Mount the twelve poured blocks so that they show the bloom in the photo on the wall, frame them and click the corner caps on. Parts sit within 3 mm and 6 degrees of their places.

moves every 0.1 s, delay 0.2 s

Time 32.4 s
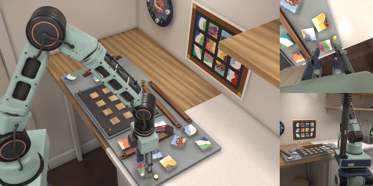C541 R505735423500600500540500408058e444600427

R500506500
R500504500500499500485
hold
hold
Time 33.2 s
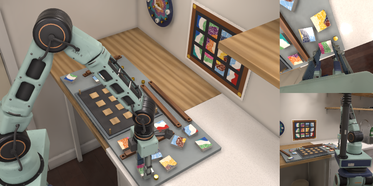C541 R504739424500600500541500409047e447602428

R500494500
R500487501
R498478503500501500500
R496472507500504500500e477489500
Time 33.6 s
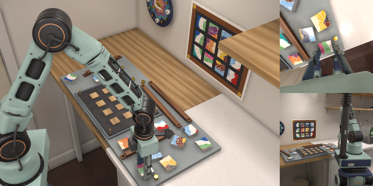C541 R505738424500600500541500409047e446602428

R490475517500508500500
R484484529500513500500
R478492541500519501500
R473498549500522501500
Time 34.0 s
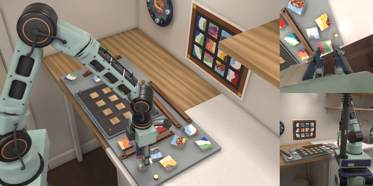C541 R502728427500600500535500406047e438598427

R471501552500523500500
R471500553500524500500
R471499553501525501500
R471500553501525501500
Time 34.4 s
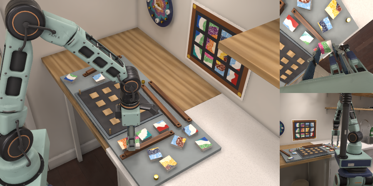C541 R492726447500600499505499400047e429596432

R471500553501525500500
R471500553501524500500e482505522
R471500553501524500500
R471500553501525500500
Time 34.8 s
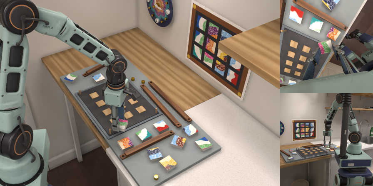C541 R479726471500600499468499405047e422597440

R472500553501525500500
R472500552501524501500
R474501547501521501500
R478502539501518500500
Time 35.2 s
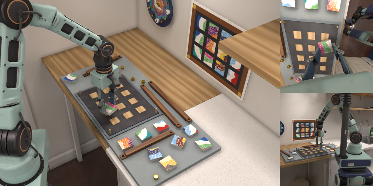C541 R467726494501600499436500423047e414600451

R485509527501513500500
R493517515501507500500
R498517506501503500500
R500514501
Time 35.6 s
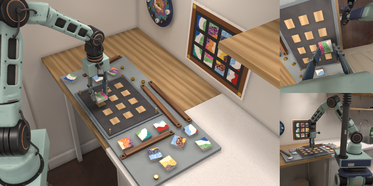C541 R457727511500600499418500443047e408606460

R500509499
R501505499
hold
hold
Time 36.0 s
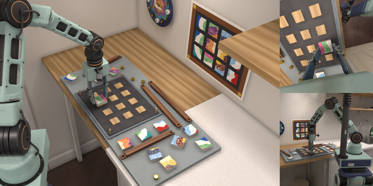C541 R457734513500600500416500446047e409609464

hold
R501504500
R501508501
R501508501
R500506500
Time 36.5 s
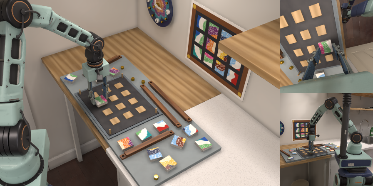C541 R457735513500600500416500446047e409609464

hold
hold
R500501500500500500510
R500501500500500500505
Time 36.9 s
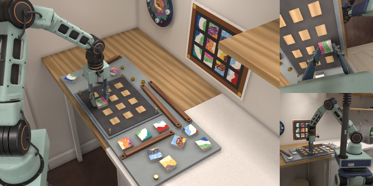C541 R457737513500600500416500446047e409610465

hold
hold
R500499500
R500494500
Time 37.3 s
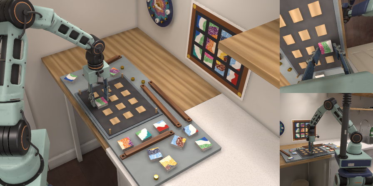C541 R457738513500600500416500446052e410610465

R500488500
R503484498
R509484495e499495493
R521489489
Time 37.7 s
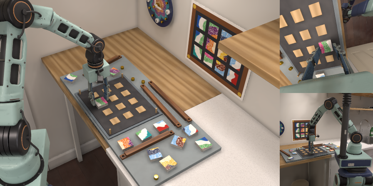C541 R457735513500600500416500446052e409609464

R532496484500500500507
R542499478
R548500474
R551500472
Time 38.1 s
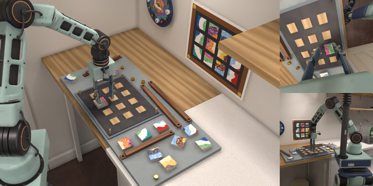C541 R466730509500600500416500446052e412608462

R551500473500501500500
R552500473
R552500473
R550500473
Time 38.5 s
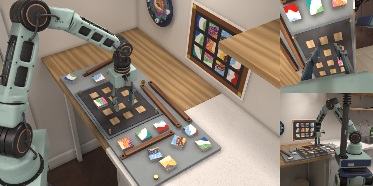C541 R487730497500600500416500446059e425609461

R550500473
R546500476
R540501479499501499500e524514500
R528502485e516511502
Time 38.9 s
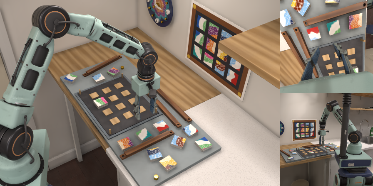C541 R510730484499600500416499446059e439614459

R517504491
R508507496
R502509499
R499507500
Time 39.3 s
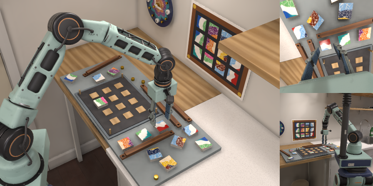C541 R522731477499600499415499447059e447619459

hold
hold
hold
R500505501
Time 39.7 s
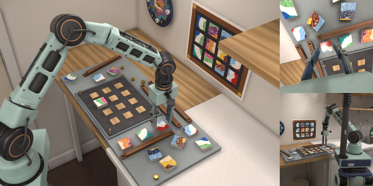C541 R523734477500600499415500447059e448620460

R500511501
R500512500
R501509500
R500506500
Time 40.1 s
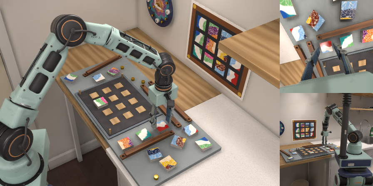C541 R523736477500600499415500447059e449621460

R500504500500500500484
hold
hold
hold
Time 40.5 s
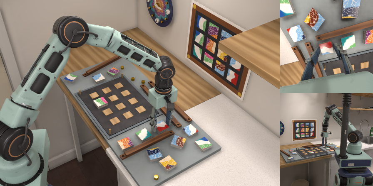C541 R523739477500600499415500447059e450622461

hold
hold
R500499500500500500493
R500494500500500500504
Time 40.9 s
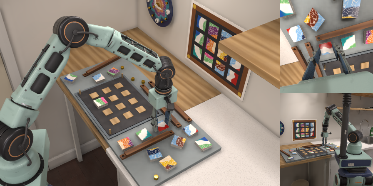C541 R523739477500600499415500447047e450622461

R500488500
R497478500
R492472501
R480474503
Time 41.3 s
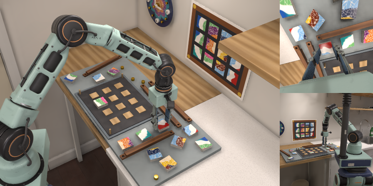C541 R523736477500600499415500447047e449621460

R467483505500500501500
R454492507500499501500
R444498509
R441500509
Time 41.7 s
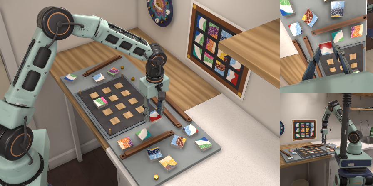C541 R512726479500600500415500447047e441613457

R441500509e463482491
R447500508500499501500
R456502507
R470510504
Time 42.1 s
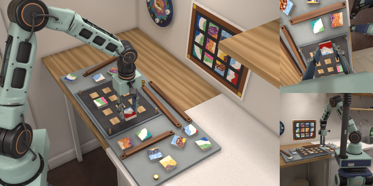C541 R487726483500600500416500446047e424604453

R484517502
R493518501
R499514500500500500500
R500509500
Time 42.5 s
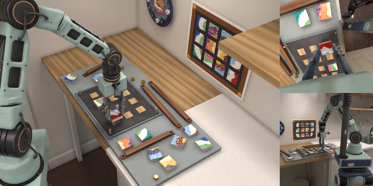C541 R475731485500600500416500446047e418602452

R500505500
hold
hold
hold
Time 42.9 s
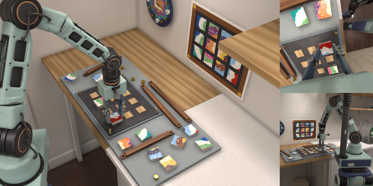C541 R475734485500600500416500446047e419603454

R501503501
R501507501
R500508500
R500506500
hold
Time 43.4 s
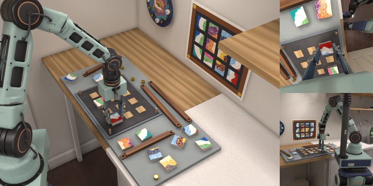C541 R475736485500600500416500446047e420604455

R500501500
hold
hold
R500501500500500500510
R500501500500500500504
